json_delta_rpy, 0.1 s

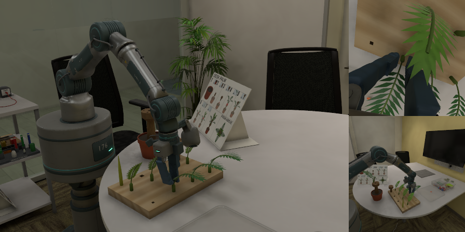R 656 -247 72, 6 0 -100, 18 98 1, 20. Base. Camera 1189 -1202 652, -45 84 -31, 89 46 -5

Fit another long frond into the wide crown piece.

{"arm": {"position": {"x": 0.2, "y": -0.9, "z": -5.4}}}
